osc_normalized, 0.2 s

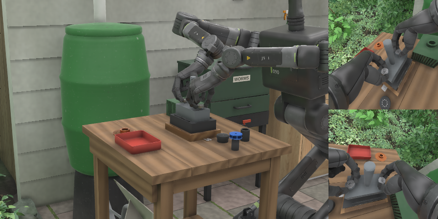R 531 -50 119, 17 29 -94, 87 -49 0, 18, tips 16 31 124, 24 63 125, 6 65 125, -10 40 60, -21 40 55. L 532 47 120, -19 -28 -94, -83 55 0, 18, tips 15 -30 124, 24 -62 125, 7 -64 126, -10 -40 60, -21 -40 54. Base. Camera 1423 1341 519, -48 -84 -26, -87 50 1

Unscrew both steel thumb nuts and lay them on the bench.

[-0.001, -0.001, -0.005, -0.010, 0.007, 0.455, 0.94, -0.006, -0.017, 0.006, 0.000, 0.007, 0.005, 0.000, 0.010, 0.005, 0.000, 0.000, -0.012, -0.003, -0.001, -0.010, -0.005, -0.004, 0.001, 0.006, -0.002, 0.387, 0.94, 0.000, -0.011, -0.006, 0.000, 0.000, 0.000, 0.000, 0.000, 0.000, 0.000, -0.006, -0.009, -0.002, -0.002, -0.008, 0.000, 0.000, 0.000]
